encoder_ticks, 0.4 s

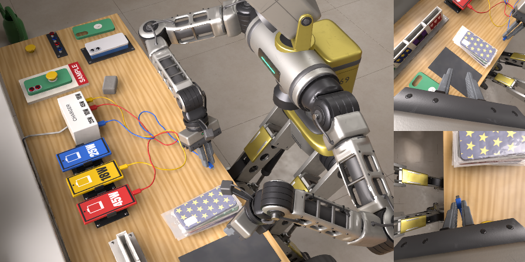R joints 76 25 -92 118 -100 69 -14, 301 25 788, -10 33 -94, 96 28 0, 11. L joints 7 68 17 119 97 -98 150, 364 332 924, 23 -41 -88, -87 -50 0, 32. Torso joints 310. Base. Camera 676 941 1965, -24 -64 -73, -92 38 -3
2913,2336,997,3394,907,2836,1892,11,2129,2820,2246,3398,3153,933,3749,32,310,0,0,2048

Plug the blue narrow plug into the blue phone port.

2971,2392,1066,3461,911,2888,2155,0,2129,2821,2246,3398,3153,933,3749,32,310,0,0,2048
